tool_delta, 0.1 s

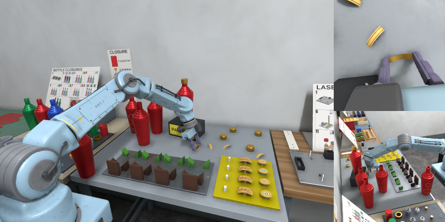R 118 490 868, 32 92 -23, -55 -1 -83, 46. Base. Camera 500, -3 34 94, 100 8 0

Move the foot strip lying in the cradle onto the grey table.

R506501486501485500490 B500500500
